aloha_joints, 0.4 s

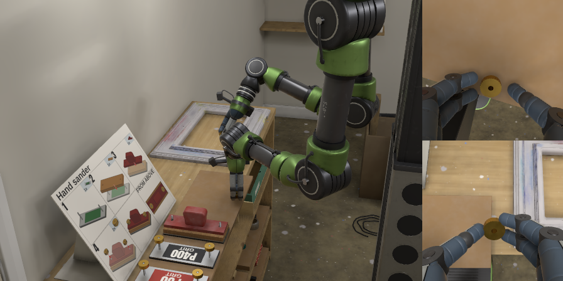R joints 14 -13 120 44 -95 68, 460 -222 1025, 47 0 -88, 10 -99 6, 17, tips 0 -18 145, 12 16 146, -12 17 147. L joints -39 -2 91 26 -57 137, 383 -80 894, 0 0 -100, 27 -96 0, 36, tips 0 27 146, 12 -26 146, -12 -26 147. Torso joints 794. Base. Camera 36 1272 1781, 27 -85 -45, -96 -29 -3
[-0.689, -0.037, 1.595, 0.452, -1.003, 2.393, 0.29, 0.000, 0.027, 0.146, 0.012, -0.026, 0.146, -0.012, -0.026, 0.147, 0.248, -0.230, 2.099, 0.766, -1.655, 1.180, 0.14, 0.000, -0.018, 0.145, 0.012, 0.016, 0.146, -0.012, 0.017, 0.147, 0.794, 0.000, 0.000, 0.000]

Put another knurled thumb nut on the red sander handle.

[-0.688, -0.035, 1.585, 0.454, -0.999, 2.390, 0.15, 0.000, 0.015, 0.146, 0.012, -0.015, 0.147, -0.012, -0.015, 0.147, 0.248, -0.230, 2.099, 0.766, -1.656, 1.180, 0.02, 0.000, -0.012, 0.143, 0.012, 0.011, 0.144, -0.012, 0.009, 0.144, 0.794, 0.000, 0.000, 0.000]
